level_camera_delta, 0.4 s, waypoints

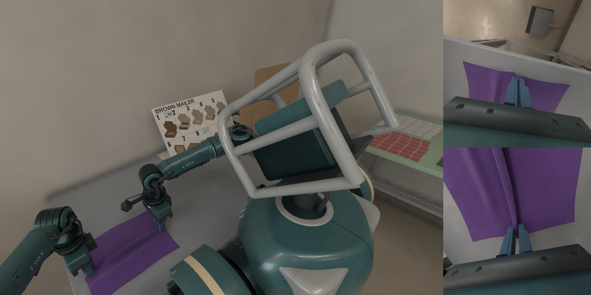R -218 610 504, -2 100 -3, -67 0 74, 8. L -384 610 356, 3 100 3, -67 0 74, 3. Base. Camera 624, -1 52 86, 100 2 0

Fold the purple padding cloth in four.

R501501502500500499496 L501500501500500500501 B500500500
